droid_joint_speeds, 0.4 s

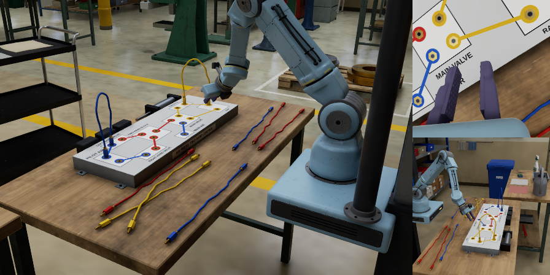R joints -4 38 -32 121 -36 -25 -120, 581 -196 134, 60 -25 -76, -38 -92 0, 26. Torso joints 569. Base. Camera -180 1164 685, 46 -79 -42, -86 -50 1

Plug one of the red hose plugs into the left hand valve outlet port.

[-0.47, -0.13, 0.21, -0.02, 0.04, 1.02, 0.21, 0.65, 0.000, 0.000, 0.000, 0.000]
